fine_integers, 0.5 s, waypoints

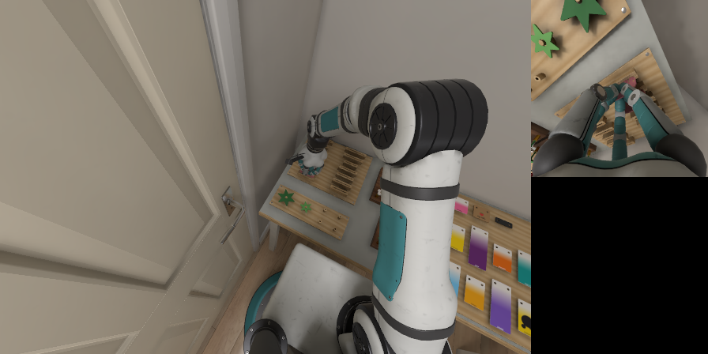R 496 299 65, 0 0 -100, 100 -1 0, 11, tips 0 -10 148, 10 -3 151, 9 13 148, -8 13 148, -11 -3 148. Base. Camera 1 221 831, 44 24 -87, 48 -88 0
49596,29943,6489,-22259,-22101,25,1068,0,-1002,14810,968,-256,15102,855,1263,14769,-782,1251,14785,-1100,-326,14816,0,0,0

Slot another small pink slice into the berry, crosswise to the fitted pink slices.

50009,27549,12601,-22267,-22254,38,0,0,-444,14459,-54,-6,14511,453,610,14377,-402,502,14400,-366,-159,14342,-19,-30,1
